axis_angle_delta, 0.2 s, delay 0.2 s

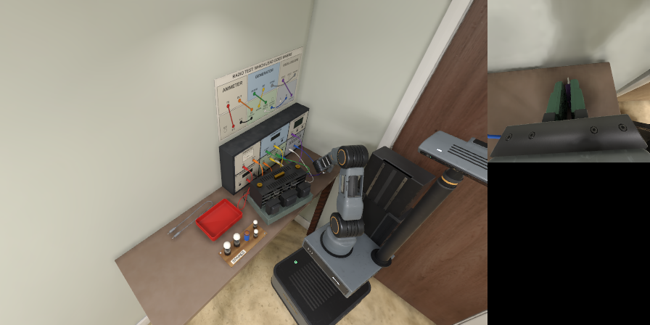R -252 -376 26, -80 -25 -54, -30 95 0, 10. Base. Camera 773 255 1039, -39 -62 -68, -85 53 1

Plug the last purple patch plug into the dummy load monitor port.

position: 1.7 -0.3 6.7; rotation: 0.18 -0.08 0.98 21.1; gripper: 0.0
base: 0.0 0.0 0.0
